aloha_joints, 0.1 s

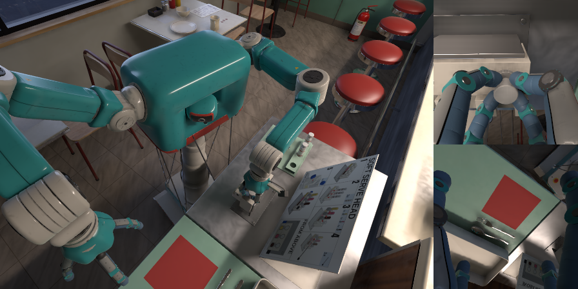R joints -7 136 8 97 -45 83 99, 357 -476 1200, 0 0 -100, 0 100 0, 126, tips 0 -73 123, 72 0 123, 0 72 123, -72 0 123. L joints 98 14 -85 78 -81 79 48, 416 -58 992, 0 0 -100, 82 -57 0, 17, tips 0 14 122, 14 0 122, 0 -16 122, -16 0 122. Torso joints 491. Base. Camera 578 -403 1699, -44 43 -79, 66 75 4
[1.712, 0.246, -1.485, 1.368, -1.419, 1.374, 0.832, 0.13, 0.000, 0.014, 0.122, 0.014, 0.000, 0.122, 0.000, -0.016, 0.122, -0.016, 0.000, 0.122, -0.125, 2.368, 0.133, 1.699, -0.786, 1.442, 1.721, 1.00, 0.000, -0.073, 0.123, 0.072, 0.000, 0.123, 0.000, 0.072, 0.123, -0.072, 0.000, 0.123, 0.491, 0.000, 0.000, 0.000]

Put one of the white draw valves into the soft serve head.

[1.702, 0.240, -1.495, 1.361, -1.423, 1.369, 0.827, 0.02, 0.000, 0.002, 0.115, -0.004, 0.000, 0.111, 0.000, 0.003, 0.112, 0.002, 0.000, 0.112, -0.135, 2.372, 0.139, 1.692, -0.782, 1.442, 1.717, 1.00, 0.000, -0.073, 0.123, 0.072, 0.000, 0.123, 0.000, 0.072, 0.123, -0.072, 0.000, 0.123, 0.490, 0.000, 0.000, 0.000]
